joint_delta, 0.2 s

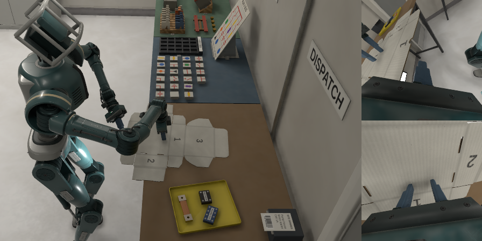R joints 79 23 -94 89 -103 70 -111, 498 -33 921, 12 17 -98, 2 98 17, 44. L joints 28 61 -82 125 -161 8 -33, 295 59 874, 32 -83 -45, -70 11 -71, 0. Torso joints 454. Base. Camera 387 -1314 2125, 11 75 -66, 99 -12 3

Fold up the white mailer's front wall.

R495507498520505504516501 L501500500500500501500500 B500500500
